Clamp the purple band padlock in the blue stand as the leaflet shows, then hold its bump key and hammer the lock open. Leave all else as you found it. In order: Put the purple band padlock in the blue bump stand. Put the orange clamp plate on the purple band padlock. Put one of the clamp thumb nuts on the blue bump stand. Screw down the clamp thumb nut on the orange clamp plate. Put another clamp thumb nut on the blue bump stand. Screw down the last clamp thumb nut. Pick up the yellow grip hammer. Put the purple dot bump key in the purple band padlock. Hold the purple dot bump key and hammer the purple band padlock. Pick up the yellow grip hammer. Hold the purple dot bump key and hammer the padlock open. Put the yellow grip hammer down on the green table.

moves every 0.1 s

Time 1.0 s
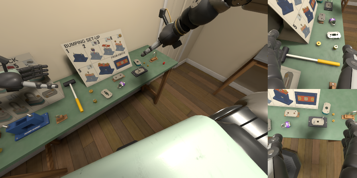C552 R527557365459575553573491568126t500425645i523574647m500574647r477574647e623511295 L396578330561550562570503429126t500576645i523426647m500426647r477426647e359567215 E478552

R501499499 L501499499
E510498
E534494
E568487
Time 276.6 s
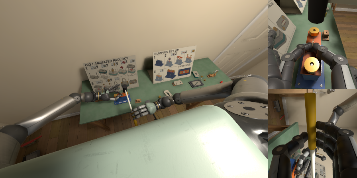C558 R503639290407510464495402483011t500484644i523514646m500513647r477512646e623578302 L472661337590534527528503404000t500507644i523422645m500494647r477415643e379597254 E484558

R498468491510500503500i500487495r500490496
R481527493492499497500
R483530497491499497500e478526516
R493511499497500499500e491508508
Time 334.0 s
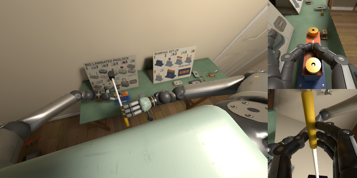C558 R489621288406510467503407464011t500484645i523514646m500514647r477514647e625572303 L473662337591534522522504402000t500509644i523423645m500495647r477421644e381597258 E484558

R518595501469500490500
R524602508467500488500
R525567509478500492500 L500499499
R526488503504500501500e517478494 Li500499500
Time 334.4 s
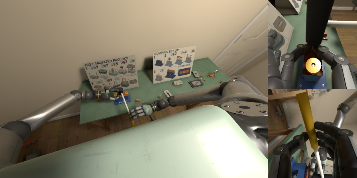C558 R499653290407508463491400500011t500484645i523512645m500514647r477517648e617588303 L472661337592534521521504402000t500509644i523423645m500495646r477422645e381597258 E484558

R527421499526501508500i500493497m500486494r500483493e543437482
R512435494521501506500i500489496r500488495e529456484 L500499498500503500500
R487503491499500500500 L500499500500509500500t500491496
R476538494488499497500 L500499502500510500500t500490496m500518491
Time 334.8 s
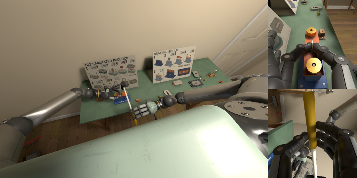C558 R500640289407509465496401485011t500484645i523515646m500514647r477513646e625575301 L472661339593534514514504401000t500508644i523422645m500494647r477422645e382596263 E484559

R485524498492499498500 Lt500489495m500522488
R496506498 L500499499500502500500t500486493m500524486
Lt500483491m500525485
Lt500481490m500528482
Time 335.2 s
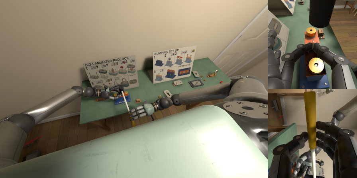C558 R498643288407509464495401489011t500484645i523515646m500514647r477513646e621580303 L472661338593534511511504401000t500509644i523422645m500495646r477422645e384594265 E484558

L500499499t500486493i500501500m500521488r500501500
Lt500486493m500523487
R499500501 Lt500487494m500521488
Lt500491496i500501500m500515492
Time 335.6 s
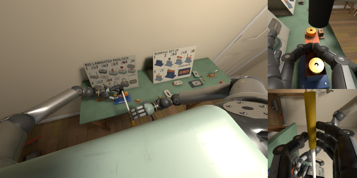C558 R498644289407509464495401489011t500484645i523515646m500514647r477513646e621580303 L472661338593534511511504401000t500509644i523423645m500495646r477423645e384594265 E484558

R500499499
Li500499500
hold
R500497499502501500500 L500499498500497500500
R503487498506501500500 L502500495500485500500
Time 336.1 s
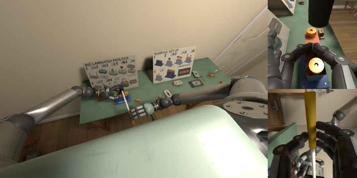C558 R498643289407509465495401488011t500484645i523515646m500514647r477513646e622580303 L472661338593534513512504401000t500509644i523422645m500495646r477423645e383595264 E484558

R505476497511501500500 L502500493500473500500
R503471497512500501500 L500499494500479500500t500490495m500516492r500499500
R497466498512500503500 L500499497500494500500t500487494m500520489
R483442502520500507500 L501500501500510499500t500487494m500525486
